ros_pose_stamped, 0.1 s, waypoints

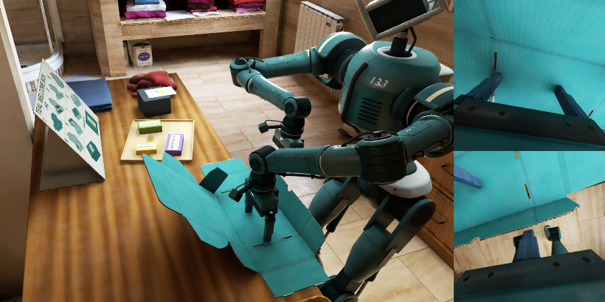R 319 -46 57, 19 6 -98, -6 -100 -7, 0. L 457 105 15, 1 0 -100, 2 -100 0, 110. Base. Camera 831 822 778, -30 -78 -55, -94 34 3
right_pose: {position: {x: 0.3186, y: -0.0456, z: 0.0570}, orientation: {x: -0.995, y: 0.032, z: -0.092, w: 0.032}}
right_gripper: {position: 0.0000}
left_pose: {position: {x: 0.4574, y: 0.1050, z: 0.0149}, orientation: {x: 1.000, y: 0.010, z: 0.006, w: 0.000}}
left_gripper: {position: 0.1097}
base: {forward: 0.0000, left: 0.0000, turn_left: 0.000}

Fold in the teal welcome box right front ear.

right_pose: {position: {x: 0.3150, y: -0.0835, z: 0.0379}, orientation: {x: -0.962, y: 0.168, z: 0.013, w: 0.216}}
left_pose: {position: {x: 0.4536, y: 0.1073, z: 0.0069}, orientation: {x: 1.000, y: 0.009, z: 0.004, w: -0.001}}
left_gripper: {position: 0.1100}
base: {forward: -0.0003, left: -0.0008, turn_left: 0.000}
